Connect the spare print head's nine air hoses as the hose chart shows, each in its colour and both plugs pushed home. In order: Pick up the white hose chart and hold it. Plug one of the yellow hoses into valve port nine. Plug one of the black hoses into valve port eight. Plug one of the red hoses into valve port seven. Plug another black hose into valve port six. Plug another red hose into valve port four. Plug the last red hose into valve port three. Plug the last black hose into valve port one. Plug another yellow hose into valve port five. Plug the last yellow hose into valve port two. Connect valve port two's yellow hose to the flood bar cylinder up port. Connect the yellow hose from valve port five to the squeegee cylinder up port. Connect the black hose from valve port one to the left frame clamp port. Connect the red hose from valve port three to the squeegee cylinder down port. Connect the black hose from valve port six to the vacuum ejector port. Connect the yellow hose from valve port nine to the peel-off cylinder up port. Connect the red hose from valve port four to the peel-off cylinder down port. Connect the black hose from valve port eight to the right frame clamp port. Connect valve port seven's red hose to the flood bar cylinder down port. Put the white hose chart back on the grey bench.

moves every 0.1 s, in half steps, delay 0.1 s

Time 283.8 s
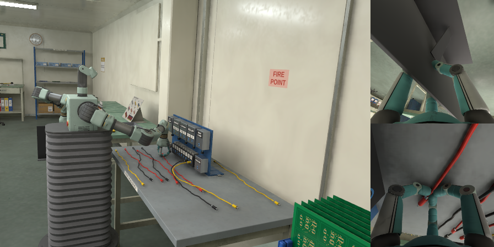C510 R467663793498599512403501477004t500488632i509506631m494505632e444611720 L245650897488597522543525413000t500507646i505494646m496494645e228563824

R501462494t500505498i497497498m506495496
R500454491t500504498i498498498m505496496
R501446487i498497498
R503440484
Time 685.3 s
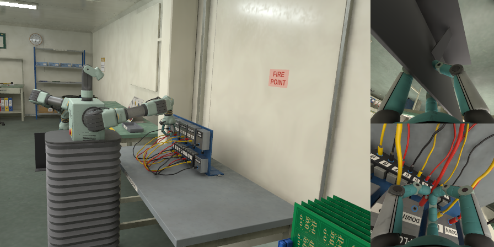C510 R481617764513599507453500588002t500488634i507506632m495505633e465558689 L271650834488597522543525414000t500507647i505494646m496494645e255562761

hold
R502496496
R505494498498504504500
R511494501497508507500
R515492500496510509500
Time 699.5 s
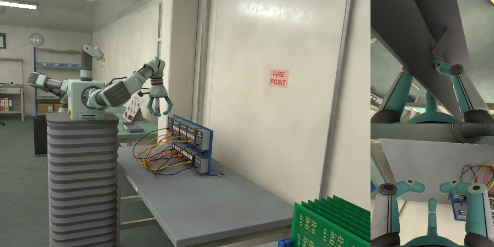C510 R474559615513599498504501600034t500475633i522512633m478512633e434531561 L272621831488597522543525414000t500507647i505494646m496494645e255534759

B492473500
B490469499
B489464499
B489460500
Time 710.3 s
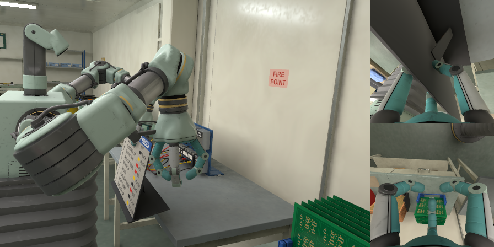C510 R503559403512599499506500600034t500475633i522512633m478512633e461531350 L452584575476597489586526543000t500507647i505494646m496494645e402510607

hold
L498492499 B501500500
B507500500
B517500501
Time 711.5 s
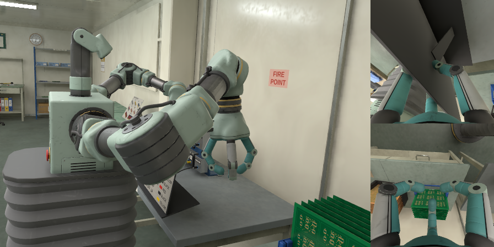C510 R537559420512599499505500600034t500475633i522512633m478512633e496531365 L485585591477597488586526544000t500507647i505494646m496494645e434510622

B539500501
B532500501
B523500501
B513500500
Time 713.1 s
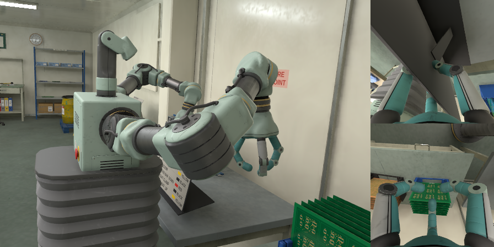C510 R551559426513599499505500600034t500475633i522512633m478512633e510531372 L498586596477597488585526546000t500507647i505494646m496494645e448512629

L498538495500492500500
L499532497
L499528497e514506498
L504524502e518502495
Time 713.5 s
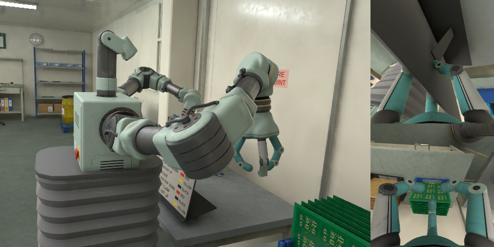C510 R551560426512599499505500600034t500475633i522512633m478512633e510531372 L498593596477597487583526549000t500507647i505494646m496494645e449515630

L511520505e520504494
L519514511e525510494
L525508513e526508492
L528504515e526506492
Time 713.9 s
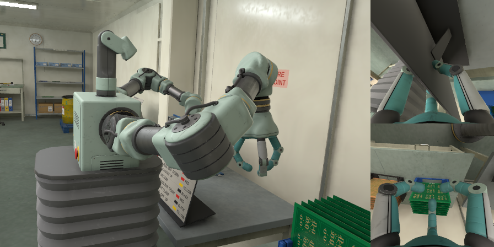C510 R551559426513599499505500600034t500475633i522512633m478512633e510531372 L501598597477597487583526549000t500507647i505494646m496494645e452516629

L528504515e527506490
L525506513e526508492
L523506513e523510493
L521508512e523510493
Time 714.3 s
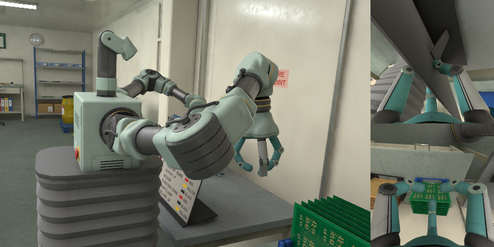C510 R551559426512599499505500600034t500475633i522512633m478512633e510531372 L506600600477596487583527549000t500507647i505494646m497494645e457518628

L521512512e524510491
L521512512e524510491
L519512511e523514493
L513508506e515510496
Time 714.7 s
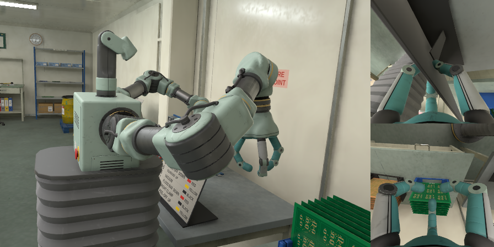C510 R551560426512599499505500600034t500475633i522512633m478512633e510531372 L510602601477596487583527549000t500508647i505494646m497494645e460519627

Le508504497
Lt500461467
hold
hold
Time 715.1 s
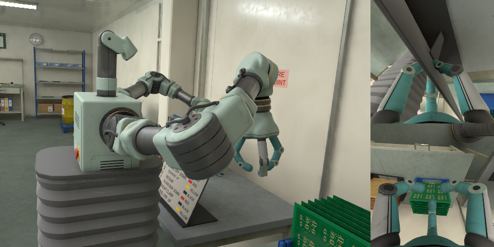C510 R551560426512599499505500600034t500475633i522512633m478512633e510531372 L512603602477596487583527549000t500508647i505494646m497494645e462520626

L496502500t500478486i475516480m523516481
L496502500t500501500i499500500m501500500
Lt500501500i501499500m499499500
Lt500502500i502498500m498498500
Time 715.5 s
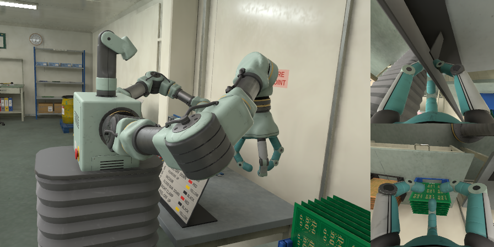C510 R551560426512599499505500600034t500475633i522512633m478512633e510531372 L512603602477596487583526549002t500510648i507494647m495494646e462520626

Lt500502499i502498499m498498499
Lt500507499i505497499m493497500
Lt500516498i513494500m485494501
Lt500519498i517492500m482493501
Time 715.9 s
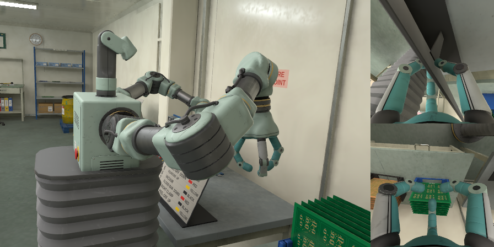C510 R551559426512599499505500600034t500475633i522512633m478512633e510531372 L512603602477597487583526549013t500516647i511492646m491491645e461520626

Lt500512499
hold
Lt500500501i503499500m496499501
hold
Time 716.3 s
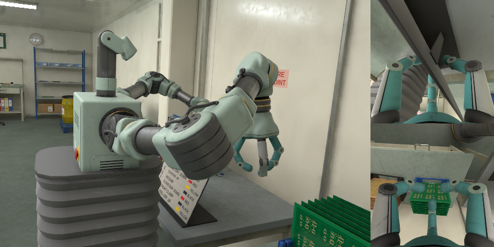C510 R551559426512599499505500600034t500475633i522512633m478512633e510531372 L512604602477597487583526549045t500531646i526485647m474485647e461520626

L501486503m499500500
L508468506
L517448510
L525432513
L526424514
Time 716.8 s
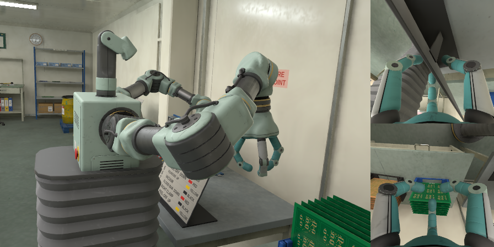C510 R551559426512599499505500600034t500475633i522512633m478512633e510531372 L513599603477597487583526549045t500530647i526485647m474485646e462517625

L527420517
L523420517
L513420519501504498500
L482432520501510498500e482470496
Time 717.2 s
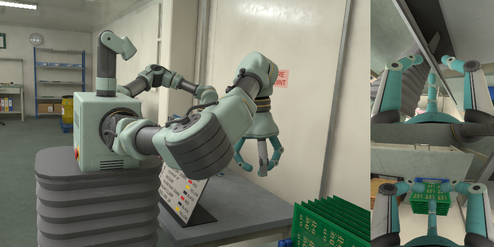C510 R551559426512599499505500600034t500475633i522512633m478512633e510531372 L518586606477597487583526549045t500530647i526485647m474485646e464511621

L439454523501520498500
L401476525498528499500
L378488526500534500500
L369492526500536500500
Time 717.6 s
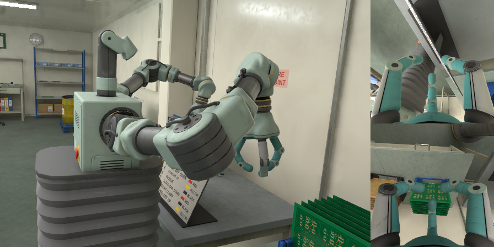C510 R551560425512599499505500600034t500475633i522512633m478512633e510531372 L509577610477597490589525539045t500530647i526485647m474485646e451505625

L368492523500536500500e388498532
L373492523500536500500e387508530
R498498499 L375494522500534500500
L388494519499532502500
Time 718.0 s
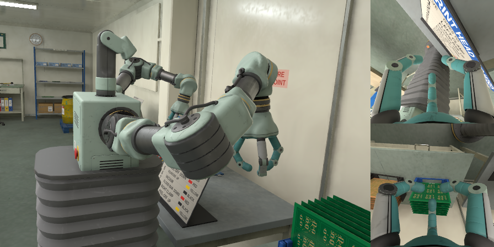C510 R551559426512599499505500600034t500475633i522512633m478512633e510531372 L489576614476597494595524522045t500530647i526485647m474485646e435504629

L405494516499526502500
L433494511499518502500
L464496507
L486498502
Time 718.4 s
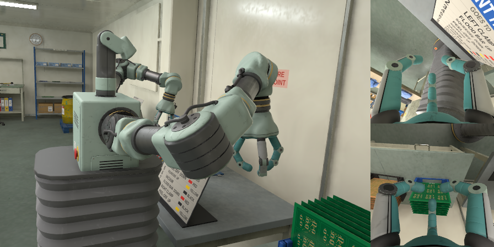C510 R551559426513599499505500600034t500475633i522512633m478512633e510531372 L472576617476597498597524505045t500530647i526485647m474485646e417507631

hold
L498498499
hold
hold
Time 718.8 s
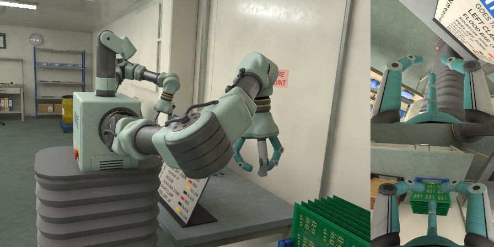C510 R551560426512599499505500600034t500475633i522512633m478512633e510531372 L471576617475597498597525504045t500530647i526485647m474485646e417507631

hold
hold
hold
hold
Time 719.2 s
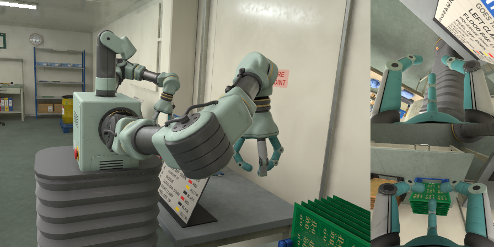C510 R551559426513599499505500600034t500475633i522512633m478512633e510531372 L471576617475597498597525504045t500530647i526485647m474485646e417507631

hold
hold
hold
hold
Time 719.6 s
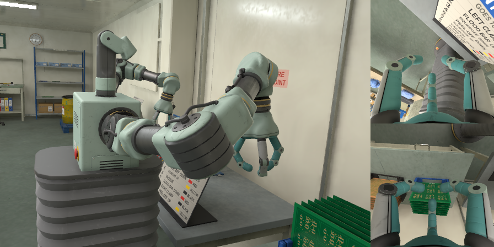C510 R551559426512599499505500600034t500475633i522512633m478512633e510531372 L471576617475597498597525504045t500530647i526485647m474485646e417507631

hold
hold
hold
hold
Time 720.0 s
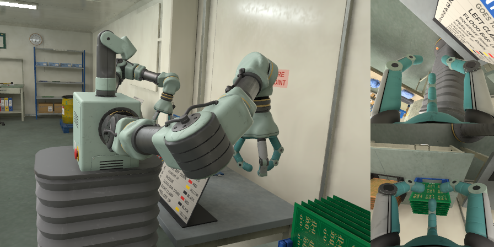C510 R551559426512599499505500600034t500475633i522512633m478512633e510531372 L471576617475597498597525504045t500530647i526485647m474485646e417507631

done
